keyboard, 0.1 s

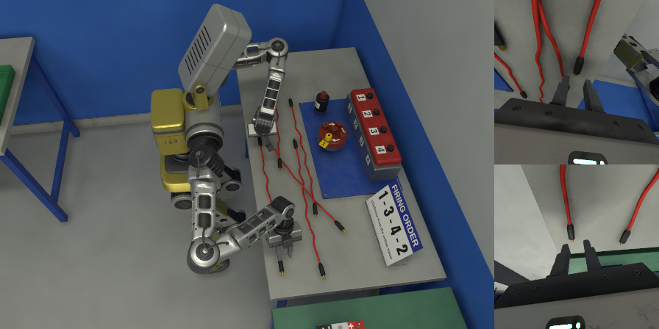R 118 1277 466, 8 92 -39, 96 3 27, 27. L 45 1291 991, -5 91 42, -99 0 -11, 27. Base. Camera 2168, -1 84 55, 100 1 0

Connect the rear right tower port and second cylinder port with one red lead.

R> a3 f6 s4 e2 l1 L> f2
